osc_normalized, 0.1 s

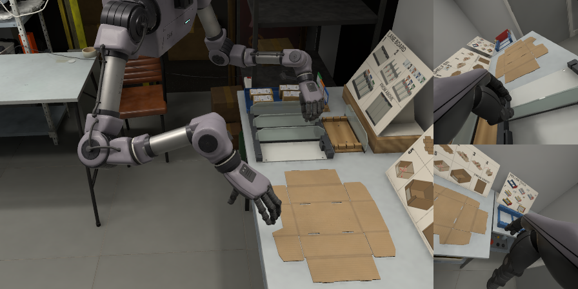R 468 -407 270, 0 0 -100, 100 0 0, 96, tips 15 -12 123, 26 105 124, 5 106 125, -16 106 122, -40 102 103. L 463 296 114, 5 -10 -99, -63 77 -11, 13, tips 15 -33 124, 22 -61 126, 5 -61 125, -12 -61 122, -31 -62 109. Base. Camera 685 -1134 1016, -32 74 -59, 93 38 -2

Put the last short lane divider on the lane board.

[0.000, 0.000, 0.000, 0.000, 0.000, 0.000, -1.00, 0.000, 0.000, 0.000, 0.000, 0.000, 0.000, 0.000, 0.000, 0.000, 0.000, 0.000, 0.000, 0.000, 0.000, 0.000, 0.102, 0.065, 0.003, 0.002, -0.001, 0.184, 0.71, 0.000, 0.000, 0.000, 0.000, 0.000, 0.000, 0.000, 0.000, 0.000, 0.000, 0.000, 0.000, 0.000, 0.000, 0.000, 0.000, 0.000, 0.000]
